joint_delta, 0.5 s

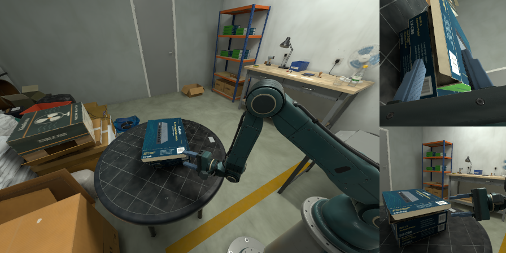R joints -32 53 130 5 -83 -74, 459 281 908, 84 52 -17, 25 -8 97, 52. Camera 97 458 1383, 71 -39 -58, -48 -88 0

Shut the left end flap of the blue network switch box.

R489593459454338325500
